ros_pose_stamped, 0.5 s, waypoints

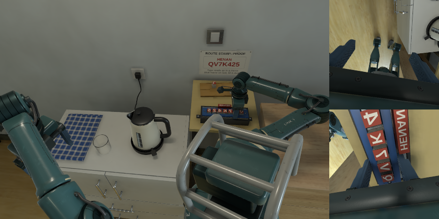R 148 -552 61, 0 -1 -100, 35 -94 1, 51. L 506 127 400, 0 0 -100, 0 -100 0, 110. Base. Camera 36 242 934, 37 -56 -74, -88 -48 -8
right_pose: {position: {x: 0.1483, y: -0.5515, z: 0.0615}, orientation: {x: 0.984, y: 0.180, z: -0.001, w: 0.005}}
right_gripper: {position: 0.0508}
left_pose: {position: {x: 0.5059, y: 0.1269, z: 0.3999}, orientation: {x: 1.000, y: 0.000, z: 0.001, w: 0.000}}
left_gripper: {position: 0.1100}
base: {forward: 0.0000, left: 0.0000, turn_left: 0.000}

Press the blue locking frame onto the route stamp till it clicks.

right_pose: {position: {x: 0.1483, y: -0.5518, z: 0.0629}, orientation: {x: 0.983, y: 0.184, z: -0.002, w: 0.001}}
right_gripper: {position: 0.0658}
left_pose: {position: {x: 0.5062, y: 0.1266, z: 0.4002}, orientation: {x: 1.000, y: 0.000, z: 0.001, w: 0.000}}
base: {forward: 0.0000, left: 0.0001, turn_left: 0.000}
